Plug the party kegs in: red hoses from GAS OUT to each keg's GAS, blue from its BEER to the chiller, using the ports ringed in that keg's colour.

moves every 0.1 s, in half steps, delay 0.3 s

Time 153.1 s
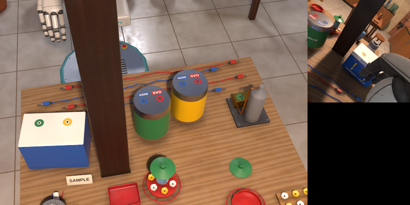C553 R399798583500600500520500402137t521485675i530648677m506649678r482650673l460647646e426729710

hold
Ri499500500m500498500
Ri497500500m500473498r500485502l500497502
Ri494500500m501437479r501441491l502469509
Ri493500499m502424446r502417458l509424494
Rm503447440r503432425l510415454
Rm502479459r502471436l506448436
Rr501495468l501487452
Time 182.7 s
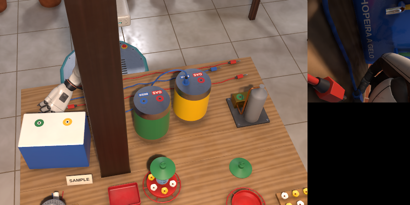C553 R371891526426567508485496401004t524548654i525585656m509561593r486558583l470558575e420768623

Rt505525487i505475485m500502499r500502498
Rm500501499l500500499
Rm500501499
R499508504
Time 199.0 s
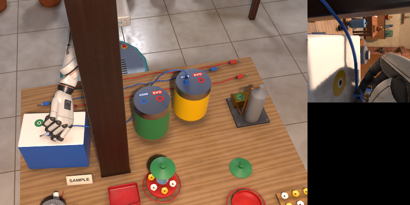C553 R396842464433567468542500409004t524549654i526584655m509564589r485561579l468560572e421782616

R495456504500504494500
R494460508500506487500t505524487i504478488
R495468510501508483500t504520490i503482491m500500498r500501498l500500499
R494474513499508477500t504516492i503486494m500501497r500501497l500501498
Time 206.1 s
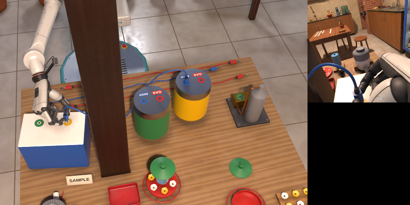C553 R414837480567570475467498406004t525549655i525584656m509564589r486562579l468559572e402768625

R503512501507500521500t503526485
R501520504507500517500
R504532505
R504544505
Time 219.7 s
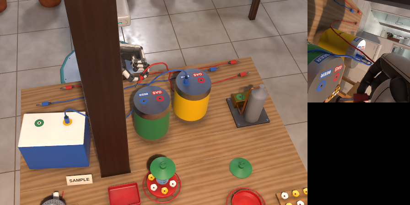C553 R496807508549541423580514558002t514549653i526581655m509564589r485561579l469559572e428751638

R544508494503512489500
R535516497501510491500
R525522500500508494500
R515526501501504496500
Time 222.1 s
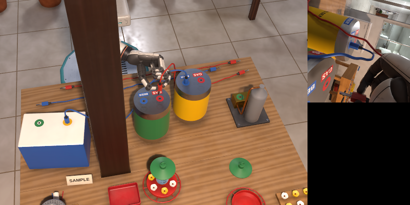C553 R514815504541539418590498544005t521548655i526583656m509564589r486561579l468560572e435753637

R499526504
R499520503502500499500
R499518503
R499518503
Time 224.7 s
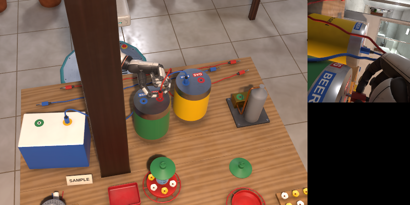C553 R514827504542543420590492543003t522549655i529583656m509563593r486560582l469558575e436758632

R500480500i499500500m500501502
R501470497t500507500i500497500r500499504
R501466497t500507500i501495500
R500468500t500505500i501495500
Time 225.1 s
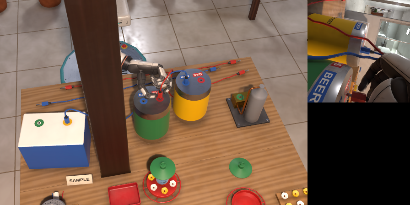C553 R514827504542543420590492543015t525541654i524593656m509561605r486558590l470556584e436758632

R499478503i501495500
R499490503i500495500
Rt500501500i500495500
R499500503t500502500i500495500
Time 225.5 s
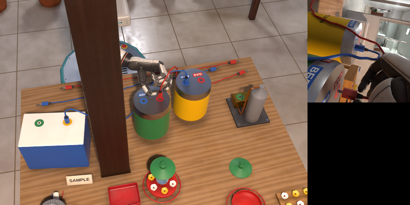C553 R514821504542543421590492543006t524548654i525588657m509562606r486557593l470555585e435757633

R499500503t500503500i501495500
R498502501t500504500
R496508501t500504500
R497512503t500502499i500496498m500500499
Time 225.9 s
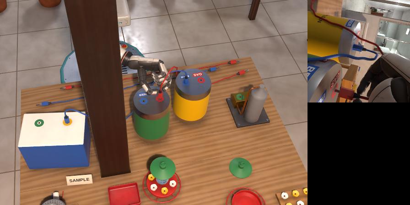C553 R514821504542543420590492543002t524549655i525583657m509562606r486557593l470555585e435756633

R499518503t502510495i502488494m500500496r500501497l500501497
R499528503t504517491i503482489m500499495r500500496l501500496
R499540504i503483490m500500495r500500496l501501496
R496554506t504514494i499484491m500500495r500500496l501501496
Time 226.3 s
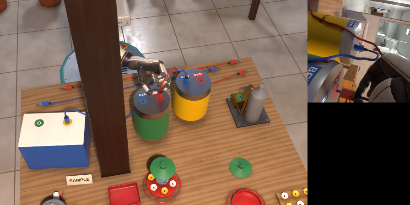C553 R514821504542543420590492543000t522552655i526580657m509562605r486557594l470555585e435757633

R493560504m500500496r500500496l501501496
R494550502t511518493i494482489m500500496r500501496
Rm500500496r500501496l500501497
R499518503t512517493i504482491
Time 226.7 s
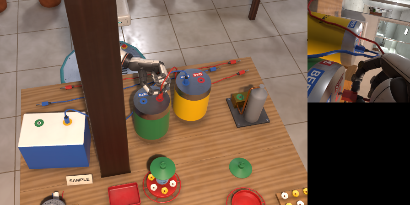C553 R515824504543542420590491543000t516552652i536579657m509562599r486557589l470557580e436758632

R500502500t510512496i502489494m500500501r500500501l501500500
R502484499t508500499i500502498m500500507r500499503l500500504
R502476499t506493502i499511500m500500506r500499509l501498507
R501476502t506491502i498512501
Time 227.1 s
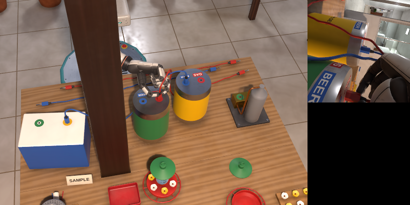C553 R514827504543543420590492543000t514551653i526580656m509562594r486558584l470558576e436759632

Rt504491502m500500503r499501506l501498504
Rt503496500m500500503r499501504l500499502
Rt501500499m499501505r499501504
Rm499500503
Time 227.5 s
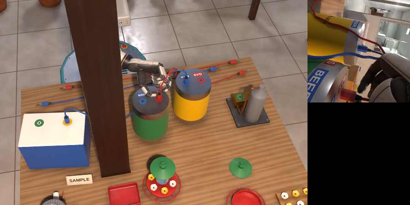C553 R514824504542543421590492544009t522545655i525589656m509561600r486556591l470556582e435758632

Ri500499500m500500502
hold
R495494510500498500500t500497500i500502499r500500499
R482490529497496503500
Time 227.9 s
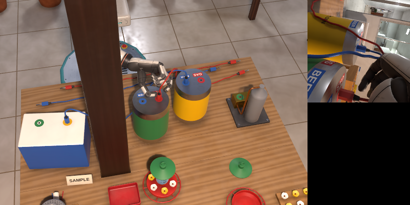C553 R514824504542543420590492543014t525542654i524592657m509561605r485557596l470555584e436757633

R465482549494494506500
R453476568487488511500r501500499
R444472581480482517500
R443472590476476523500r500500499
R448476593474472525500
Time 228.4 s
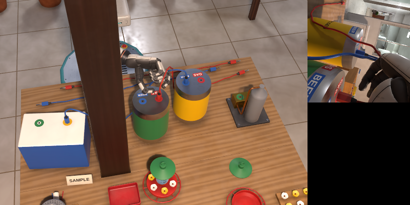C553 R511822509544542420589495546018t525539654i524594656m509561605r485557595l470555584e434752637

R451480596473468528500
R457484594471466528500r500500499
R464490590473466528500
R471494587473466528500
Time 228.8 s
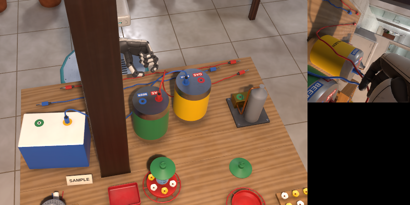C553 R499816528551533421579518559018t525538654i524594656m509561605r486557595l470555584e428740652

R477498583473464526500
R482502580473462526500
R490506573474462525500
R500508565474462525500
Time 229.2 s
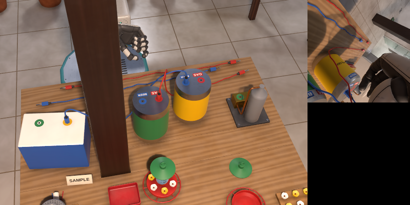C553 R492813549564527428557546568018t525538654i524594656m509561605r486557594l470555584e424733667

R508510558474464523500
R516510549472464524500
R524512543472462524500
R533514536473462521500
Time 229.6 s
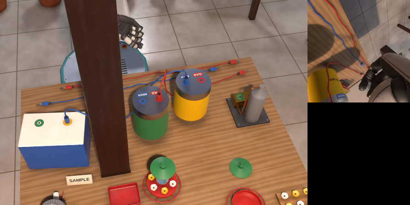C553 R490814566578525443527569567018t525539654i524594656m509561605r486557594l470555584e423730677

R541514529473464519500
R547514523471464520500
R552512519470464518500
R558514517472464517500
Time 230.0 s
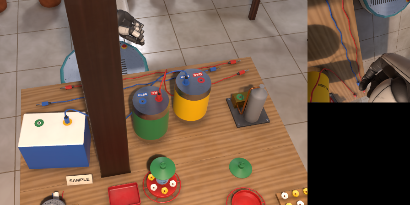C553 R496817576587528460497585553018t525539654i524594656m509561605r486557594l470555584e424729682

R562514516472466517500
R566514514470466518500
R564516515470468516500
R564516517470468516500
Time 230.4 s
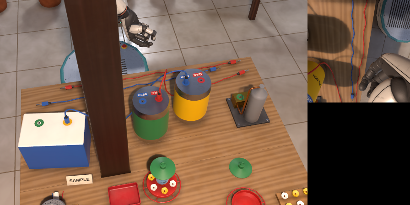C553 R508821582592534478473592528018t525539654i524594656m509561605r486557594l470555584e427729682

R564516517470468518500
R562516518470468518500
R559516519470470518500
R557518519470470516500
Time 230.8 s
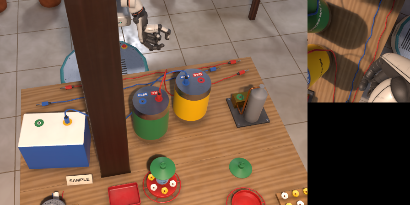C553 R523825586590543494457590496018t525539654i524594656m509561605r486557594l470555584e431730680

R554516518470468516500
R552514517470468516500
R552512517470470516500
R550512519470470516500
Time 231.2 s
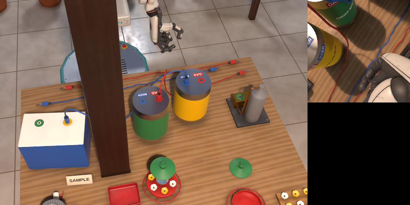C553 R537830590584555504450579465018t525539654i524594656m509561605r486557594l470555584e437731678

R550512517470470516500
R547510516469468514500
R547510514471468514500
R545510515471468516500
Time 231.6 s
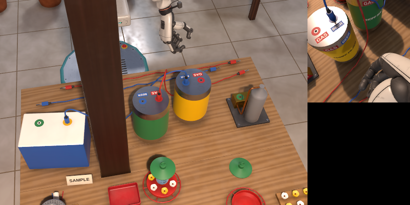C553 R548835594574567510454561436018t525539654i524594656m509561605r486557594l470555584e443733677

R543510516471468516500
R545510515471468516500
R543510516471468516500
R541510516471468514500
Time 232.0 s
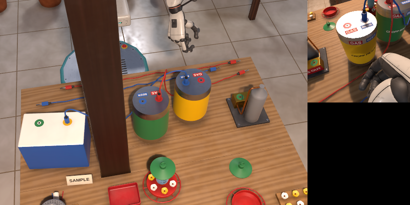C553 R558838597562578511467539414018t525539654i524594656m509561605r486557594l470555584e449735677

R537510517475472512500
R535510518478476511500
R532510521484482509500
R523506520489488506500
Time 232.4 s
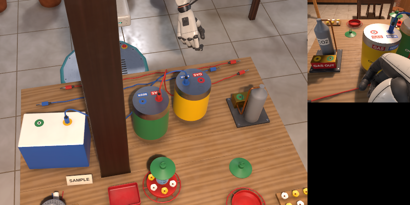C553 R569842601548588506490512401018t525539654i524594656m509561605r486557594l470555584e457738677

R516504518492492502500
R509504514
R503502510
hold
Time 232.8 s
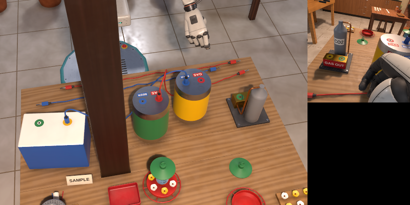C553 R575844604541591502502502400018t525539654i524594656m509561605r486557594l470555584e460739677

R498496501500500500500
hold
hold
B501502500
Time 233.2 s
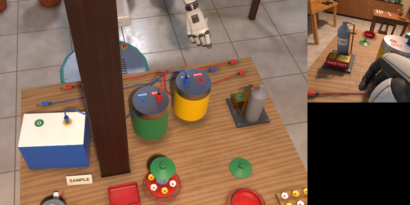C553 R576845606541591501503500400018t525539654i524594656m509561605r486557594l470555584e461740678

B506511500
B513525500
R502502499 B520538500
B524545500
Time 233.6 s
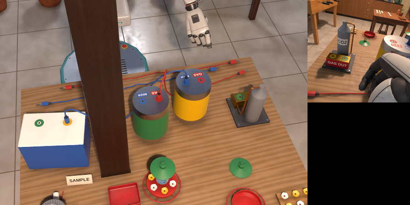C553 R576844606541591501503500400018t525539654i524594656m509561605r486557594l470555584e461740678

B526548500
B524545500
B520537500
B514526500
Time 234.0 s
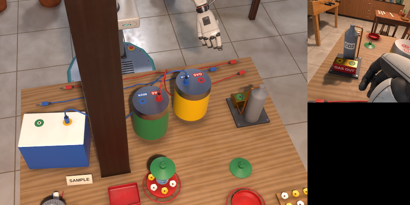C553 R592845601541591501503500400018t525539654i524594656m509561605r486557594l470555584e477740673

B506512500
hold
hold
hold
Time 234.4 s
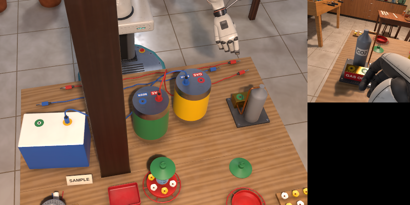C553 R611845595540591502503500400018t525539654i524594656m509561605r486557594l470555584e495740667

hold
hold
hold
hold
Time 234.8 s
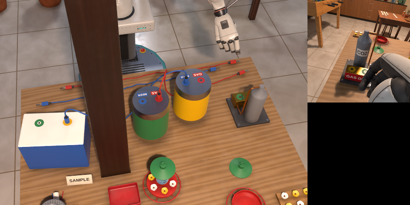C553 R611844596541591502503500400018t525539654i524594656m509561605r486557594l470555584e496740667

R508504499
R518512496
R520518496
R516516497
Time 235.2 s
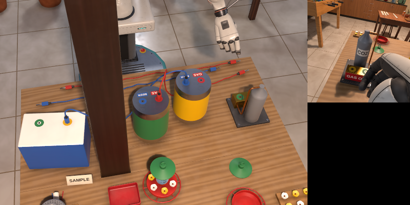C553 R611845595541591501503500400018t525539654i524594656m509561605r486557594l470555584e496740667

R508516499
R504516501500498500500
R498518501
R496518501
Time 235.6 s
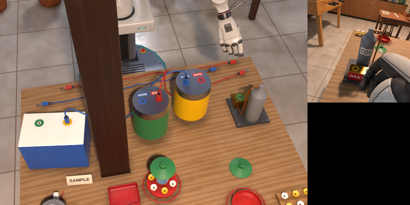C553 R615849595540591502503500400018t525539654i524594656m509561605r486557594l470555584e500743665

R496516501499498498500
R496514501
R497516499500498500500
R500518500
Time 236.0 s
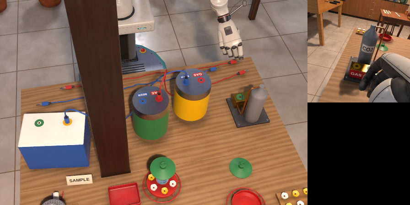C553 R616853595540591502505500400018t525539654i524594656m509561605r486557594l470555584e502744664

R502518499
R502516499
R504516499497498499500
R504518499
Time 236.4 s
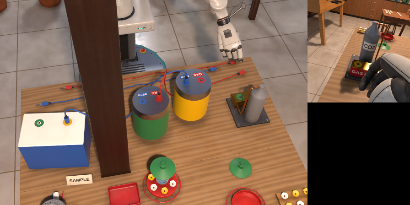C553 R616857594540591503506500400018t525539654i524594656m509561605r486557594l470555584e503745663

R502520499500498500500
R502518499
R502516499
R501518502
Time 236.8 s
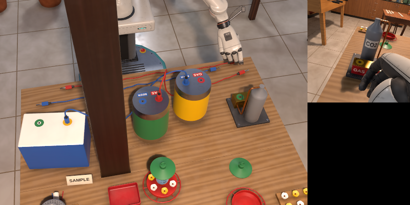C553 R617862594540591503507500400018t525539654i524594656m509561605r486557594l470555584e506748662

R501518502500498500500
R500518500
R499516498
R500516500500498500500
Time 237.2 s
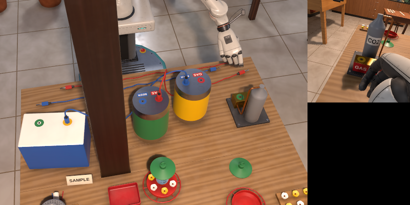C553 R618866594540591503508500400018t525539654i524594656m509561605r486557594l470555584e508749661

R500514500
R499514498
R501516497499498498500
R502522499
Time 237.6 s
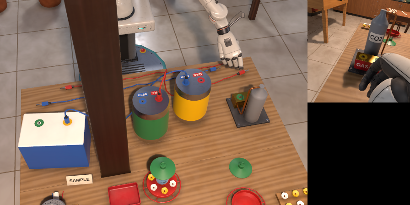C553 R618871594540592504509500400018t525539654i524594656m509561605r486557594l470555584e510752660

R503528501
R505532503
R505538503500500500500
R505538503
